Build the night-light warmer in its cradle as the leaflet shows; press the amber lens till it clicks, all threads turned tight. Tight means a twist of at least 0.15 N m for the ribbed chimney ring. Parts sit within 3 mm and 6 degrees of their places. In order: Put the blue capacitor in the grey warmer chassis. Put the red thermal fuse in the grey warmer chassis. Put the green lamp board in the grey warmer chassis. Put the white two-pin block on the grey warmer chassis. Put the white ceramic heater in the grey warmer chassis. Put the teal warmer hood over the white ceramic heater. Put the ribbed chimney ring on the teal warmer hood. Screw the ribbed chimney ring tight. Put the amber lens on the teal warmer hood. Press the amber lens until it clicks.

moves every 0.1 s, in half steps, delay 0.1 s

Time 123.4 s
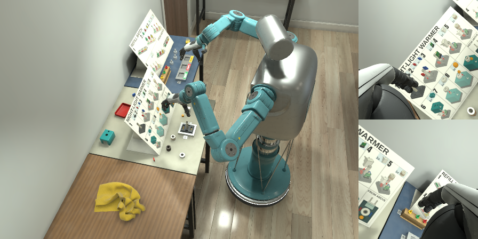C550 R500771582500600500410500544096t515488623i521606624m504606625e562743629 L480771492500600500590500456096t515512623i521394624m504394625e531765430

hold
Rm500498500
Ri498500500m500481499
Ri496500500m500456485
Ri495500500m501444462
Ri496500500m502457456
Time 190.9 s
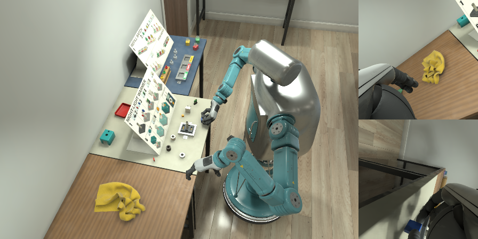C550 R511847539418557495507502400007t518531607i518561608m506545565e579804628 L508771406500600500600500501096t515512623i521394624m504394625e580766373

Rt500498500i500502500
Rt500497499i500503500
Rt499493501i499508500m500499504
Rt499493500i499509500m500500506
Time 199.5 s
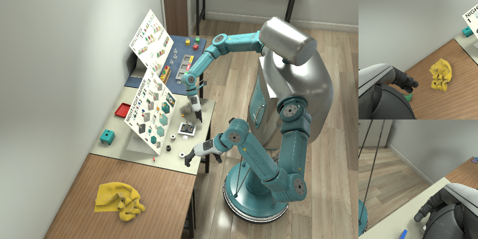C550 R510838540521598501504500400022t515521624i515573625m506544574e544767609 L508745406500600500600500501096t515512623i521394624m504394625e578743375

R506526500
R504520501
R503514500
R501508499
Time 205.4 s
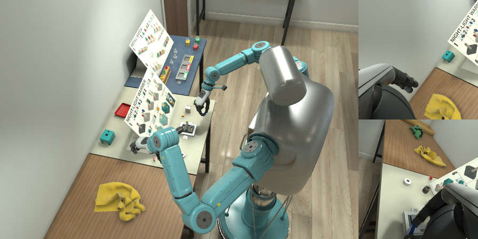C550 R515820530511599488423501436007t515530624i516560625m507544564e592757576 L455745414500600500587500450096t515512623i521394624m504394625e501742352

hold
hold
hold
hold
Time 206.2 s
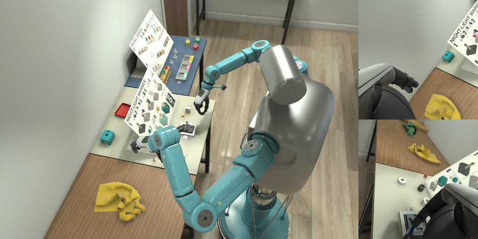C550 R512818531510599487418501443008t517530624i516560625m507545563e592756577 L456745415500600500587500450096t515512623i521394624m504394625e501742353

R450492496500538500500
R448496496500538500500
R448502496500538500500
R448508496499540501500
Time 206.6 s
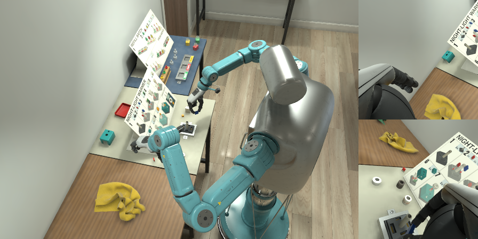C550 R504816531507599485407501464008t517530624i516560625m507545563e586755575 L456745415500600500587500450096t515512623i521394624m504394625e501742352

R452520495499540501500
R462532493497538500500t500507499e474520478
R480546495497538500500
R497556497497538503500
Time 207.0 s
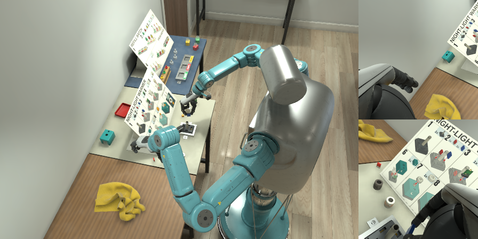C550 R492820529502598482400501495008t517530624i516560625m507545563e580758571 L456745415500600500587500450096t515512623i521394624m504394625e501742352

R506558500497536503500
R506552500496532501500
R504542499499522501500
R501532499500512500500
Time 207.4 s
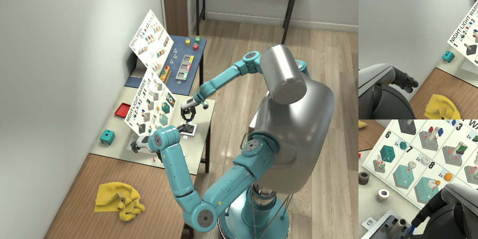C550 R492831529496598480402500520008t516530624i516560625m507545563e581767567 L456745415500600500587500450096t515512623i521394624m504394625e501742352

R500522500
R500514500
R500508500
R500504500
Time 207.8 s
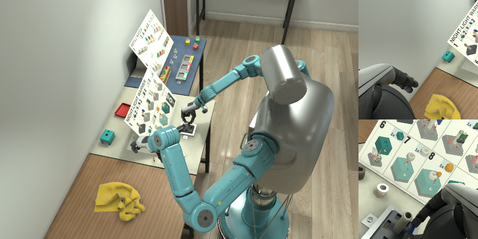C550 R492836529495598480403500526008t516530624i516560625m507545563e581771565 L456745415500600500587500450096t515512623i521394624m504394625e501742352

hold
hold
hold
R500502503490500502500
R500504508476496502500
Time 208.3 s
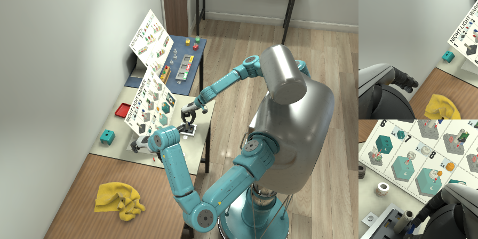C550 R492837529495598480403500525008t516530624i516560625m507545563e581771565 L456745415500600500587500450096t515512623i521394624m504394625e501742352

R499506510473496502500
R499506507
R500506503496500501500
R499504504
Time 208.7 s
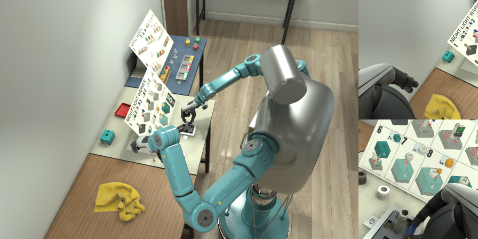C550 R492838530494594466403503523008t516530624i516560625m507545563e583771566 L456745415500600500587500450096t515512623i521394624m504394625e501742352

R497502506t499507498
R496502504
R499502499506500503500e497498500
R503504494517500508500
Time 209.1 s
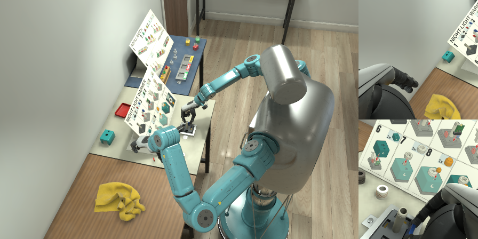C550 R491838531494594466403502523008t515529624i516560625m507545563e583771566 L456745415500600500587500450096t515512623i521394624m504394625e501742352

R504504493518500510500
R504504496510500507500
hold
hold
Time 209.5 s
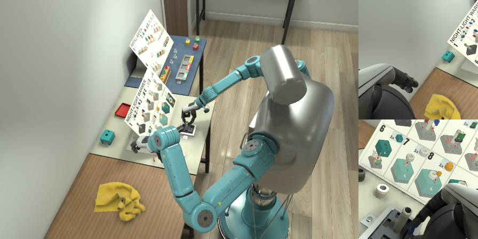C550 R492839530489596475403495523008t515530624i516560625m507545563e584773566 L456745415500600500587500450096t515512623i521394624m504394625e501742352

hold
R500504497501504499500
R500508497504512496500
R501512496503514494500
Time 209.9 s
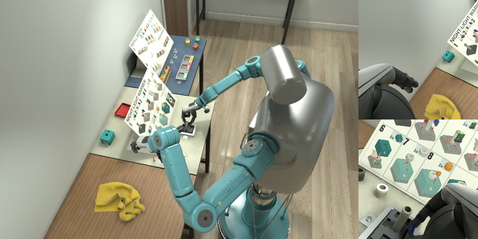C550 R492839530488596476403494524007t515530624i516560625m507545563e584773566 L456745415500600500587500450096t515512623i521394624m504394625e501742352

R500512497501508496500
hold
hold
Rt502507498
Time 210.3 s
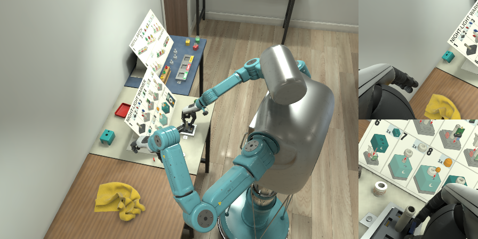C550 R492840529489597478405496530008t515530624i516560625m507545563e583775564 L456745415500600500587500450096t515512623i521394624m504394625e501742352

R501506501
hold
R500500500
hold
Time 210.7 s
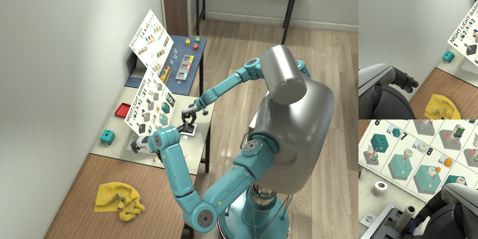C550 R492840529489597478405496530008t516529624i516560625m507545563e583775564 L456745415500600500587500450096t515512623i521394624m504394625e501742352

hold
hold
Rt500506499i500495499
Rt500503500i500498500
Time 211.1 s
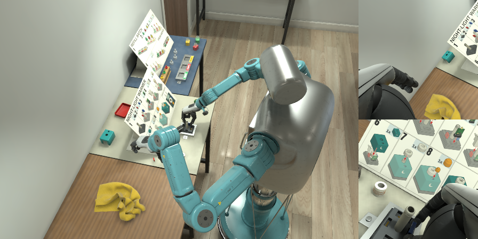C550 R492840529490597478405497530008t516529624i516560625m507545563e583775564 L456745415500600500587500450096t515512623i521394624m504394625e501742352

Rt500499500i500501500
Rt500499500
Rt500498500i500502500
Rt500498500i500502500
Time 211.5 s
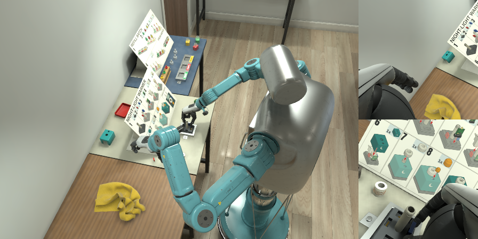C550 R492840529490597478405497530010t516528624i516561626m507545563e583775564 L456745415500600500587500450096t515512623i521394624m504394625e501742352

Rt500495500i500505500m500500501
Ri500506500m500501503
Rt500498500i500506500m500498507
Rt499500500m500499504
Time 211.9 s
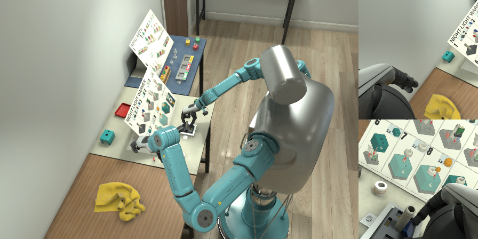C550 R492840529490597478405497530016t516524624i516566626m507545564e583775564 L456745415500600500587500450096t515512623i521394624m504394625e501742352

Rm499500506
Ri499500500m499500505
hold
hold
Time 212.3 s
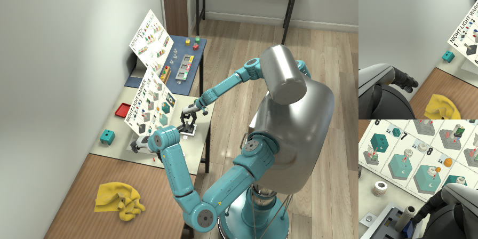C550 R492840529490597478405497530018t515524624i516569626m506544570e583775564 L456745415500600500587500450096t515512623i521394624m504394625e501742352

R500500494514500494500m500500501
R498500487530498487500m500500501
R497498483537498485500
R496496484534498486500
